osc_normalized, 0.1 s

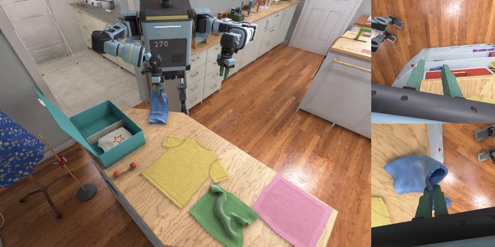R 418 -102 123, 17 -3 -99, -98 14 -17, 6. L 458 306 241, 0 1 -100, 94 35 0, 32. Base. Camera 1422 -64 818, -71 10 -70, 14 99 0

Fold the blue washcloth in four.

[0.020, -0.003, -0.006, 0.007, 0.051, -0.001, 0.91, 0.000, 0.000, 0.000, 0.000, 0.000, 0.000, 0.41, 0.000, 0.000, 0.000]
